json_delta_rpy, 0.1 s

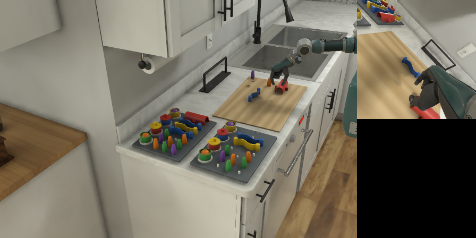R 502 -387 93, 1 0 -100, 97 23 1, 17, tips 15 24 124, 15 69 125, 6 43 74, -10 40 66, -22 39 59. Base. Camera -31 1332 955, 48 -71 -52, -84 -53 -5

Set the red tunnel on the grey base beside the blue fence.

{"arm": {"position": {"x": 2.2, "y": -24.0, "z": -0.6}, "rotation": {"roll": 0.0, "pitch": 0.3, "yaw": -2.1}, "grip": 0.18}}
